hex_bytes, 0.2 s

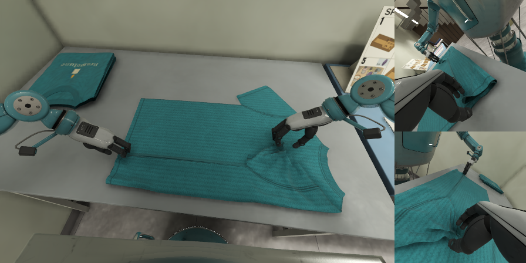R 286 449 258, -2 99 -16, -98 1 22, 35, tips 15 22 124, 21 72 125, 4 72 125. L -252 456 229, 8 100 6, -99 7 12, 35, tips 15 -22 124, 21 -72 125, 4 -72 125. Base. Head 3 56. Camera 494, 0 83 56, 100 0 0

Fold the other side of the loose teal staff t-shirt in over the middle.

7E58087918007CF81DA208008008008008008008008008007D87FF7A8800800800A13800800800800800800800800800800800800800800
